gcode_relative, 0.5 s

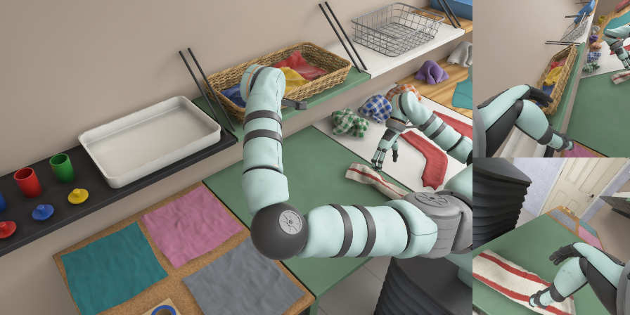R 426 -183 105, -22 1 -98, 3 100 0, 68, tips 13 -1 105, 18 79 105, 3 80 105. L 487 275 461, 12 -11 -99, -77 61 -17, 70, tips 12 2 104, 18 -80 105, 3 -81 105. Base. Camera -146 796 1028, 64 -42 -65, -58 -81 -4

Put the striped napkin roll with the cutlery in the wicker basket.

T1 G91 G1 X0.3 Y-0.7 Z-33.2 A0.2 B0.0 C4.9 S67.4
T2 G91 G1 X-10.7 Y12.0 Z-1.1 A0.2 B-0.8 C-1.6 S69.8
